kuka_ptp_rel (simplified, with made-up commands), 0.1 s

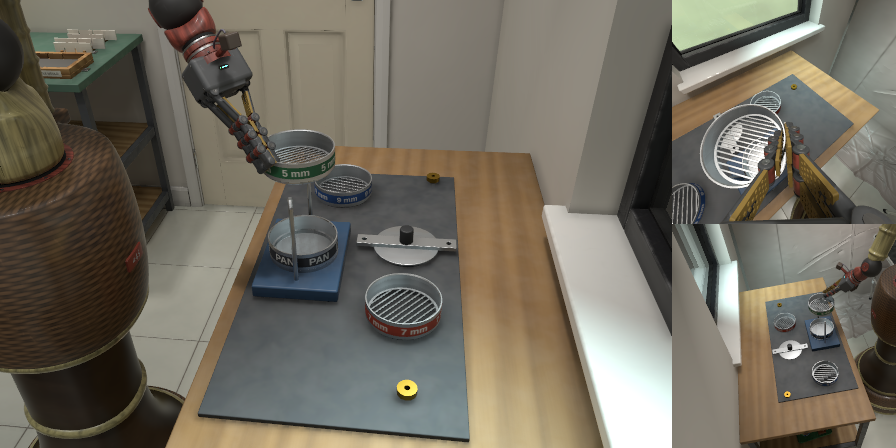R joints -23 -13 40 128 -90 35 -39, 465 9 258, 55 -40 -74, -58 -81 0, 3. Torso joints 289. Base. Camera 696 -813 709, -12 81 -57, 99 13 -3

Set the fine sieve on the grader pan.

PTP_REL {A1 -0.06, A2 0.37, A3 2.01, A4 -1.06, A5 -1.77, A6 0.07, A7 2.25}
GRIP(0.0)
